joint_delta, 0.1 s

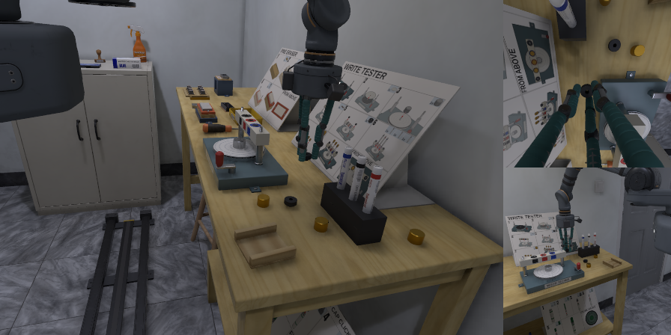R joints 9 9 58 93 -9 34 -119, 601 -153 84, 0 0 -100, -100 -5 0, 26. Torso joints 883. Base. Camera -30 -422 348, 76 50 -42, 58 -82 6

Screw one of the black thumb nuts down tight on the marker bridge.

R485462458495489560436474 B500500500
